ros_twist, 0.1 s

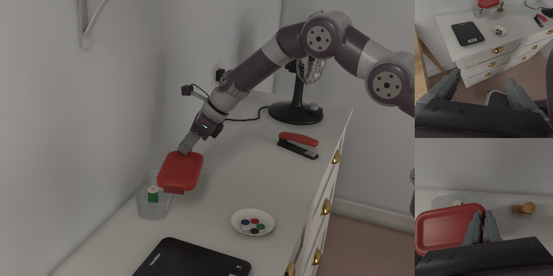R 441 -676 133, 48 -27 -84, -50 -86 0, 11. L 326 31 226, 17 -76 -63, -98 -19 -3, 94. Camera 818 390 733, -34 -82 -45, -93 36 4

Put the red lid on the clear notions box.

right_twist: {linear: {x: 0.065, y: -0.016, z: 0.000}, angular: {x: -0.17, y: -0.13, z: 0.00}}
right_gripper: {position: 0.008}
left_twist: {linear: {x: 0.000, y: 0.000, z: 0.000}, angular: {x: 0.00, y: 0.00, z: 0.00}}
left_gripper: {position: 0.094}
